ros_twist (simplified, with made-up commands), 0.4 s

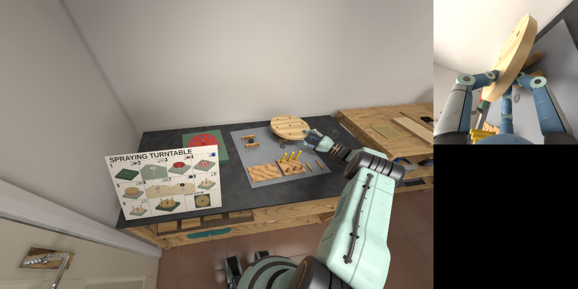R 581 -389 101, 83 56 -6, -5 -4 -100, 8, tips 0 -18 145, 5 7 141, -6 6 141. Base. Camera 51 198 692, 66 -10 -74, -14 -99 0

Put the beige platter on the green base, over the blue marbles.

twist: {linear: {x: -0.004, y: 0.096, z: 0.120}, angular: {x: 0.02, y: -0.03, z: 0.04}}
gripper: {position: 0.015}
thumb: {thumb_x: 0.000, thumb_y: 0.002, thumb_z: -0.002}
index: {index_x: 0.005, index_y: 0.000, index_z: 0.003}
middle: {middle_x: -0.005, middle_y: 0.000, middle_z: 0.002}
cmd_vel: {linear: {x: 0.000, y: 0.000}, angular: {z: 0.000}}
